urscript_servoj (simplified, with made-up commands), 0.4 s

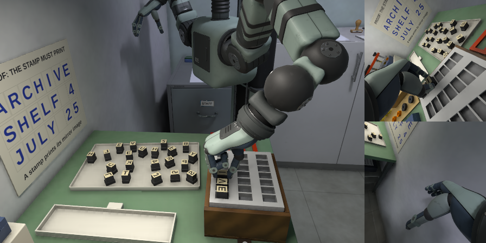R joints 170 41 89 142 80 -41 14, 282 -139 251, 0 0 -100, 100 0 0, 81, tips 13 -10 103, 18 89 104, 3 90 105, -11 90 102. L joints 157 37 -70 87 -65 -38 -57, 342 550 95, 0 2 -100, -86 51 1, 5, tips 13 -26 104, 13 -51 105, 6 -37 53, -9 -36 47. Torso joints 607. Base. Camera 547 906 425, -30 -83 -47, -93 37 -5
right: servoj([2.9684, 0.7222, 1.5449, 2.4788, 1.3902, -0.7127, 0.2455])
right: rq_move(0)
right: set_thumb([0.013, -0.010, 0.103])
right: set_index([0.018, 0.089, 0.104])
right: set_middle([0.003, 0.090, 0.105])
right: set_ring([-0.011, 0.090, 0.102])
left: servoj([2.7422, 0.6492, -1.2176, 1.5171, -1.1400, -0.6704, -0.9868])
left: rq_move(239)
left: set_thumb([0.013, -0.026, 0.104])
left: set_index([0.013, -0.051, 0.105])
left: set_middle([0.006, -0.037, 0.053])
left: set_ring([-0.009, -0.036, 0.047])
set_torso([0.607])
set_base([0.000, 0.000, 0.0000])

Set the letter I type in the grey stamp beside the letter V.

right: servoj([2.9667, 0.7176, 1.5430, 2.4734, 1.3909, -0.7109, 0.2430])
left: servoj([2.7205, 0.6709, -1.2052, 1.5144, -1.1319, -0.6604, -0.9997])
left: rq_move(255)
left: set_thumb([0.016, -0.052, 0.093])
left: set_index([0.018, -0.025, 0.092])
